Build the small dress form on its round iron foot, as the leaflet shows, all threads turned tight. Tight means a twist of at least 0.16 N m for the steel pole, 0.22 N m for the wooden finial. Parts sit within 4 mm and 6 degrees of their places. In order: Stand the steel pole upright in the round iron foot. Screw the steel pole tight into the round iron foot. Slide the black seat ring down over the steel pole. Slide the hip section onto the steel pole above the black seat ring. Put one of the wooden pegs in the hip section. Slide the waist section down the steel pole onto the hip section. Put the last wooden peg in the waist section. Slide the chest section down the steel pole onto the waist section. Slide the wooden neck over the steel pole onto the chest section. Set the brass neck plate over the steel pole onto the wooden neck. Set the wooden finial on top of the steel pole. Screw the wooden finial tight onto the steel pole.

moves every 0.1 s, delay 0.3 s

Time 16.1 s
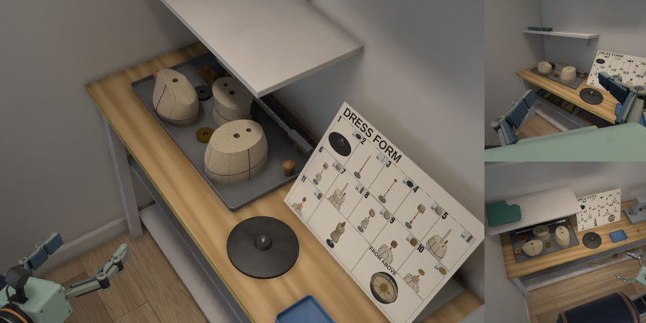C549 R436717385541521589589470466138e378626351

hold
R500501500
R499504501498499500500
R497511503495496499500
R494518504492494498500e508502502
R491525505489491497500e512502504
R488531505486488496500e514503506
R486537504483485495500e516503507
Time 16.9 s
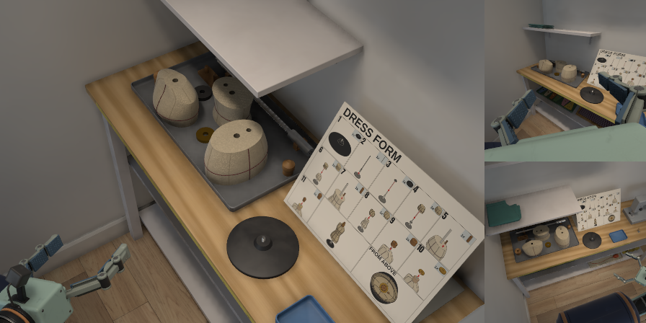C549 R435719385539523589590468469138e379626351

R483542501481482495500e518504510
R479545497479479493500e521504512
R477547493478475492500e522504515
R475548487477470491500e523505518
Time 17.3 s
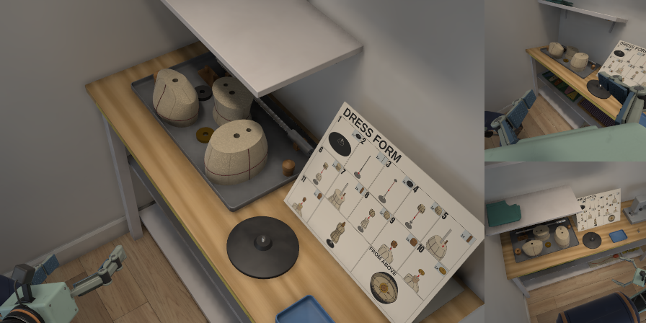C549 R430733387526539588590458492138e385627353

R476547479476466490500e524505522
R478544472477463489500e524505526
R482540465478460489500e524506529
R487535458478457490500e522506532
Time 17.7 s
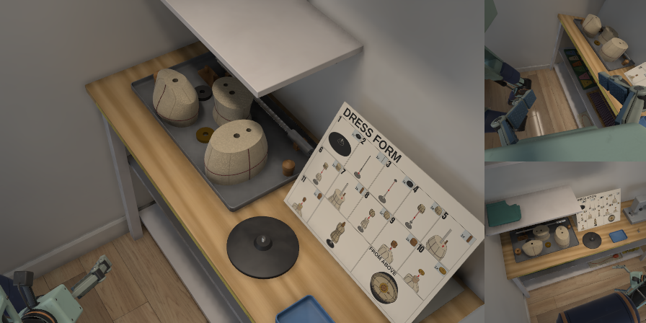C549 R421753384501564577578452539138e395630359

R495528454479454490500e520505534
R504521451481452491500e518506536
R513514451482452493500e516507538
R521507453483452494500e513506539
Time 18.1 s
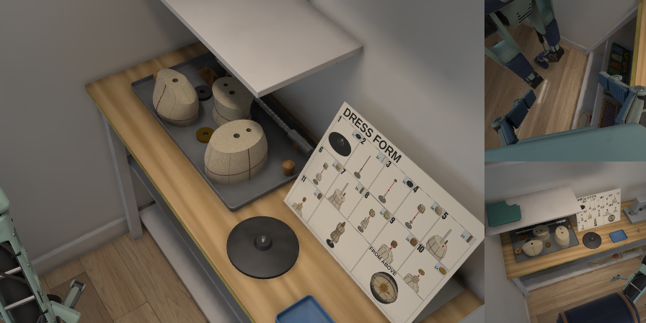C549 R413771369477586545532463587138e405633370

R529500458485453496500e511506539
R535495464486455498500e508507538
R539491469486457499500e506506537
R540489477488461499500e503506534
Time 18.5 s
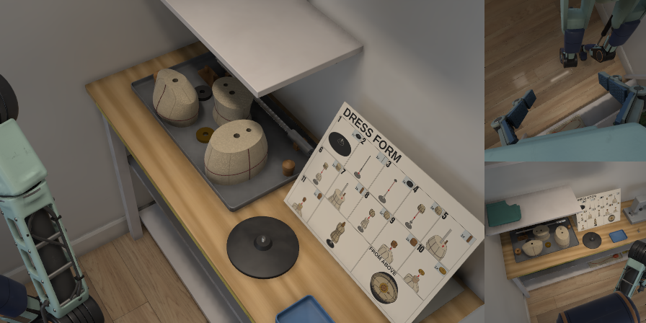C549 R418777348472596501459487590138e412636384

R540487483489465500500e502505532
R536487489490470501500e500505528
R532488493491474501500e499504524
R527490496493479500500e499504520
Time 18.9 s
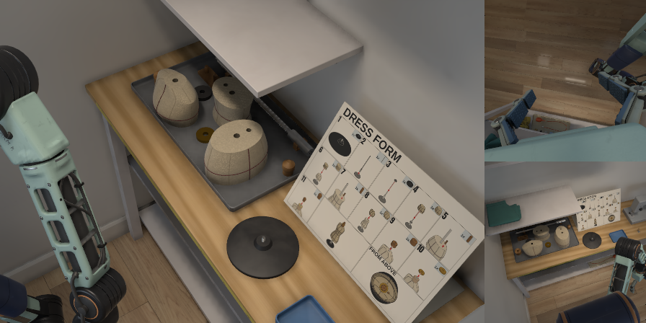C549 R435774335485593468412502548138e414638399

R520492499495485500500e499503515
R512495500496491500500e499502510
R506498500
hold
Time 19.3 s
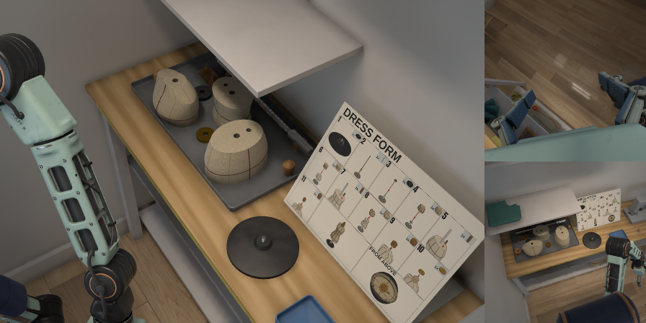C549 R449769332500588453401505509138e414640408

R500500500500500500500
hold
hold
B501501501
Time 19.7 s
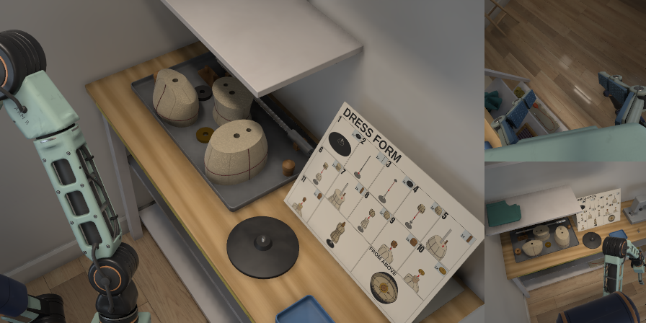C549 R452767332504587450400505501138e414640411

B504505504
R500500500 B509510508
B513515513
B517520517
B520524520
B522528522
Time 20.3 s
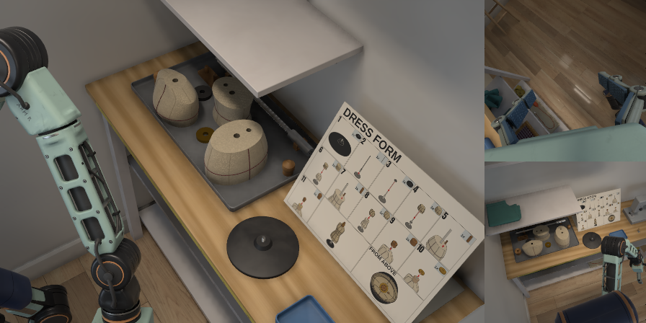C549 R454767335504587450400505500138e415640414

B525531525
B527534528
B529536530
B530537530
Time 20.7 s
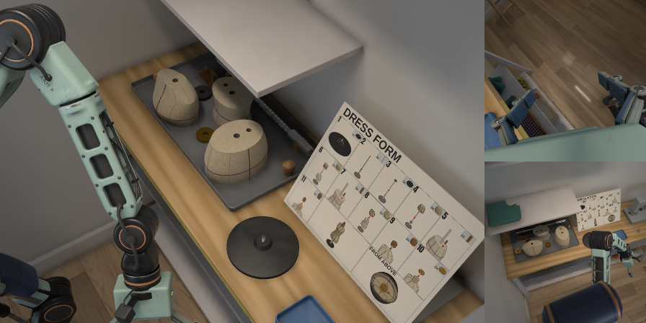C549 R463767354507587451400505494138e418640430

B530537530
B530537531
B530537530
B529535528
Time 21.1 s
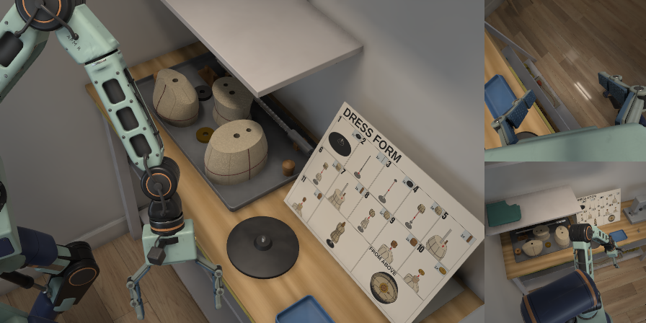C549 R473767383512587451401505485138e422640455

B526533527
B524530525
B522526522
B518522518
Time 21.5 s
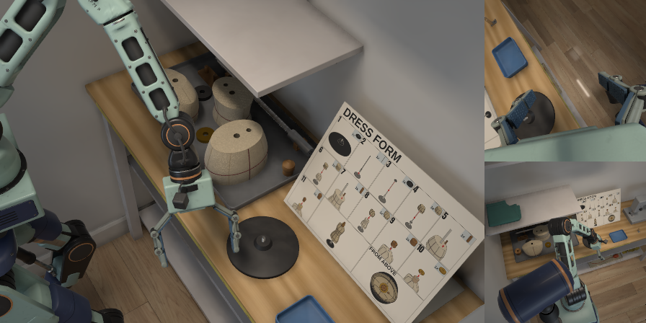C549 R481767414516587453403505476138e424640481

B514518514
B511513511
B507508507
hold
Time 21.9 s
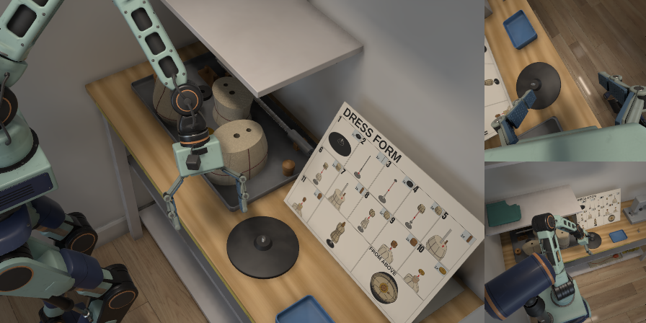C549 R485767437519587454405505470138e424640500

hold
hold
hold
hold
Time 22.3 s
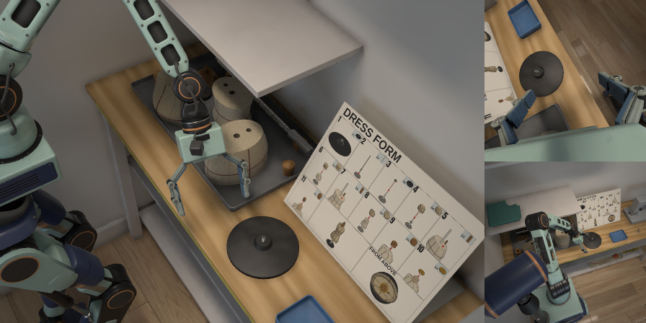C549 R486767445520587454406505468138e423640506

R500502500
R500509500e500509500
R500517500e499518500
R500523500e500523500
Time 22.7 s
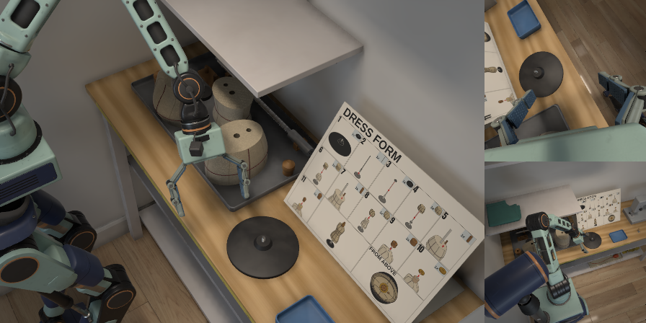C549 R486767444520587454406505468138e423640506

R500524500e502524501
R500524500e502523501
R500520500e500520499
R500513500e497515498
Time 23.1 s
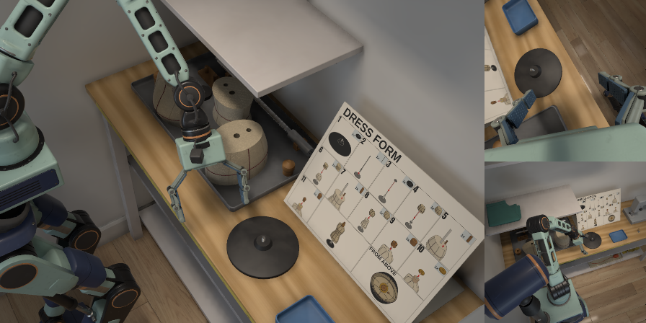C549 R486774445520587454406505468138e424647506

hold
hold
hold
hold
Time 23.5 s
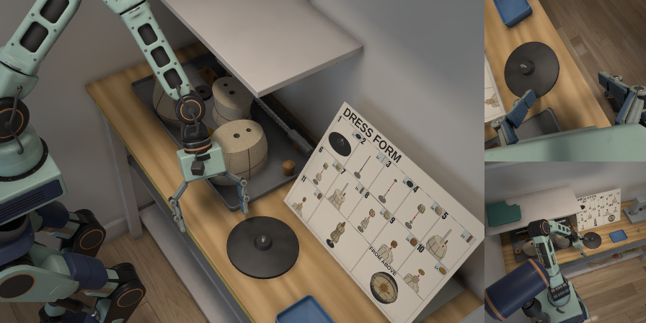C549 R486783445520587454406505468138e424656506

hold
R506496502499497498500
R513491505497493495491
R520486509495490492500
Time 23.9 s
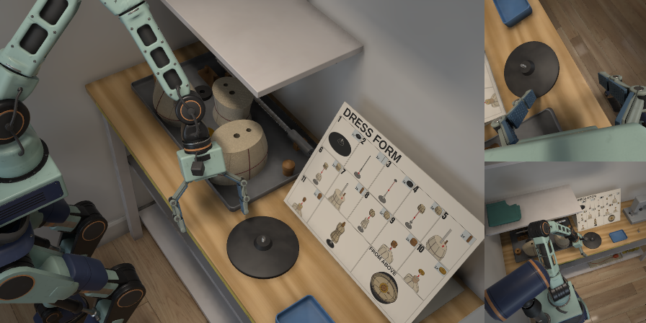C549 R486783445520587454406505468138e423656506

R524483511493488490483
R526481514492487490500
R527480516491487490491
R527479517490488489500
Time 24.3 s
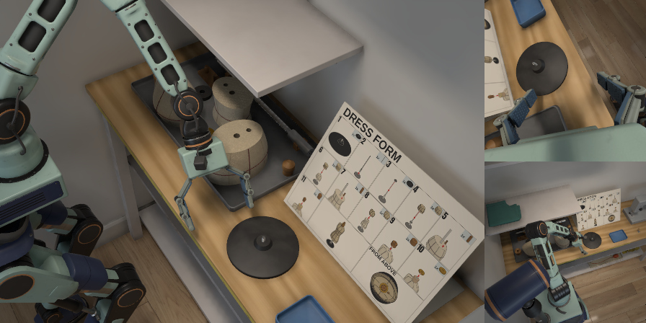C549 R491779447530583453409510459130e420656510

R527478518489488489478
R527477521488490490500
R527477523486492490469
R525479524484495490500
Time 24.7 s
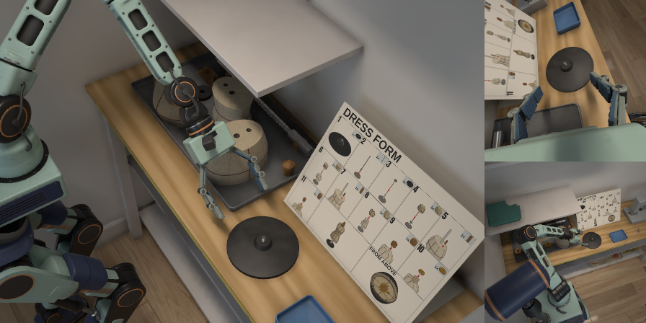C549 R502771453551571451421516441111e413663525

R524480525484498491460
R523482527483501492464
R522484529483504493460
R519486536484507494467e490557515
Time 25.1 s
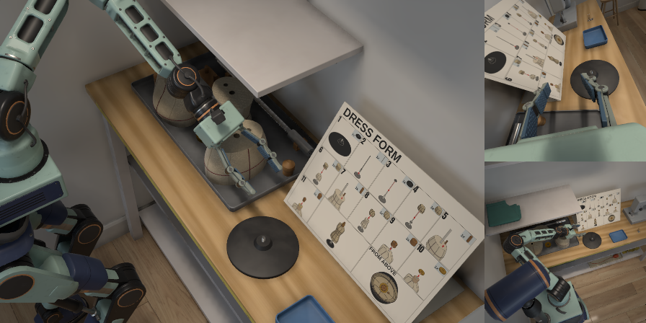C549 R514761463566552446431514429075e403681542

R516489543486508495500e497548508
R509495549490508497500e498534504
R503499552495507498500e501520501
R498503553498505499500e502512500
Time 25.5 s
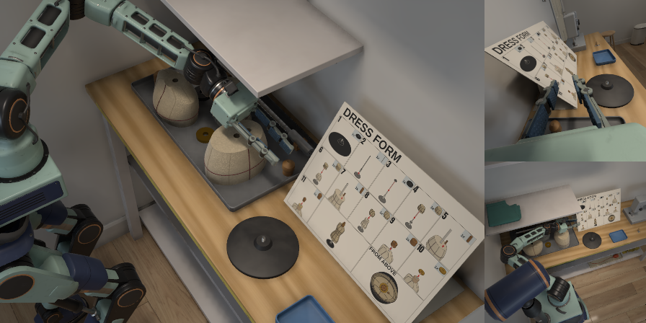C549 R523753477567531432428504431030e397705552

R495506552499504500500e503510500
R494508553501504500500e505506498
R493510552502503501500e509506498
R492511551503503502500
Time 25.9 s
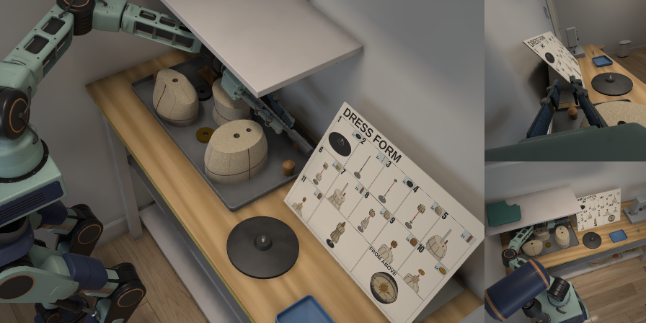C549 R524752499560522423421499438024e397716553

R492513550504502502500
R493515544505502503500
R494516538506501503500
R496515529506501503500
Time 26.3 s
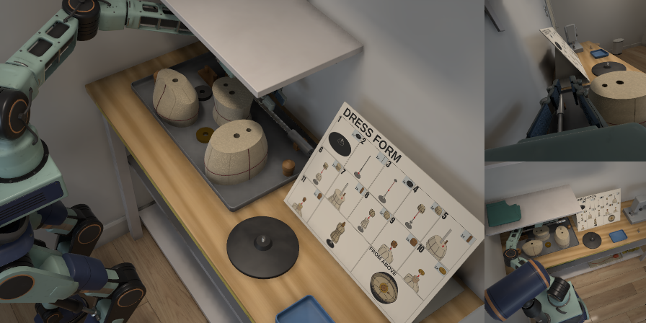C549 R520756523556524421418500442024e400719552

R497513523506500504500
R498512517506500504500
R498510513506500503500
R499507508
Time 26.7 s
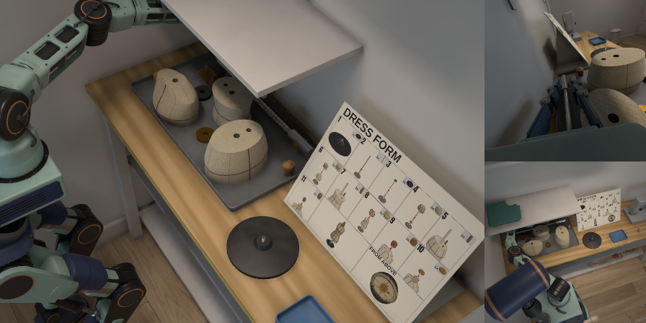C549 R517762540553532422417501444024e408721549

R500503503502500501500
R500501501
hold
hold
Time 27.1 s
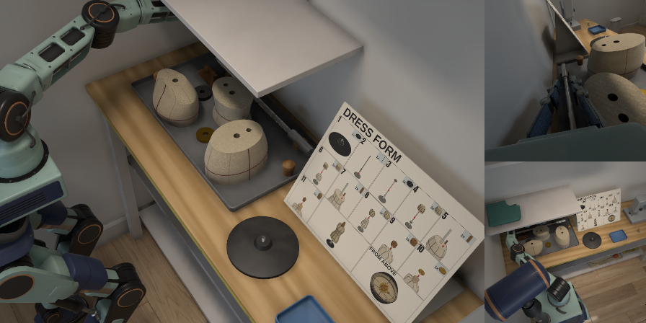C549 R516767546552540424417501444024e411721547

hold
hold
R500502506502500503497
R500504511504500505500
R500507511505500504500
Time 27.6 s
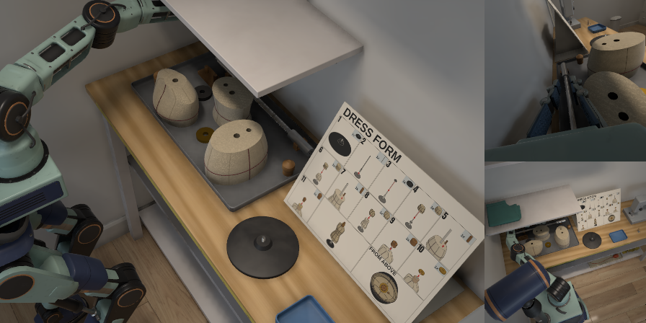C549 R516767546551541425417501444024e412721547

R499510510504500503500
R498512507
R497514505
R498515503
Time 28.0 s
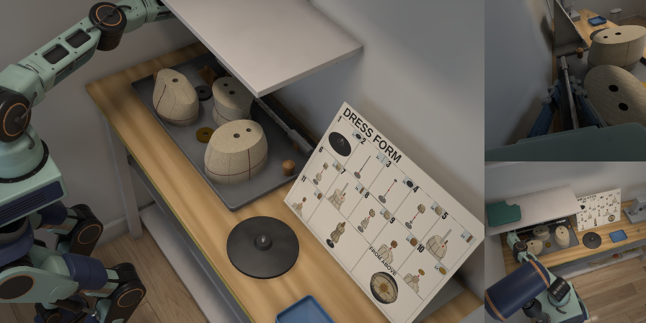C549 R516769550549548427417499444021e416721545

R499515502
R500514500
R500513499
R501512498
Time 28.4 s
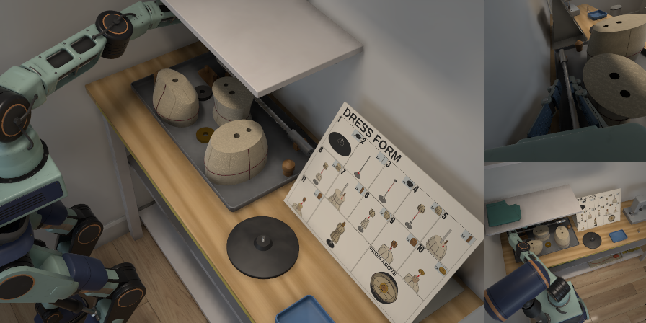C549 R515775552548549427417499444021e419725543

R501512497
R502511496
R503509495
R503508495
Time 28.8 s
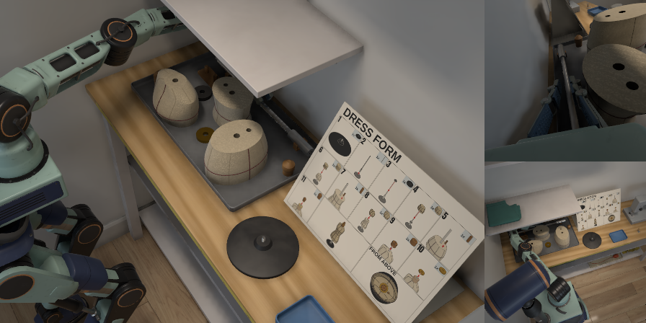C549 R515780552548549427417499444021e421729541

R503507495
R503507495
R503507495
R502504497
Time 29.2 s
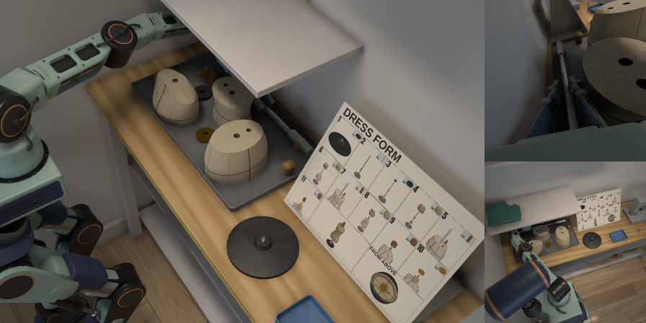C549 R516785550548549427417499444021e421731540

hold
hold
R500500500500500500479
hold
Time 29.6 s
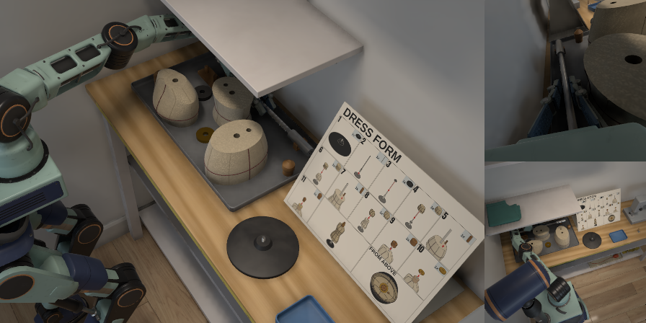C549 R517787548548549427417499444021e421732540

hold
hold
hold
hold
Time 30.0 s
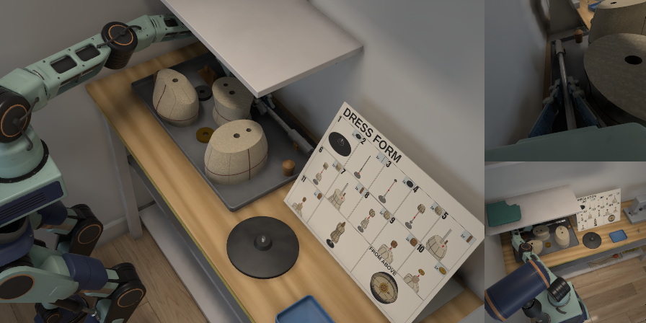C549 R517787548548549427417499444014e421732540

R499499501
R499495503
R498490504
R498486504
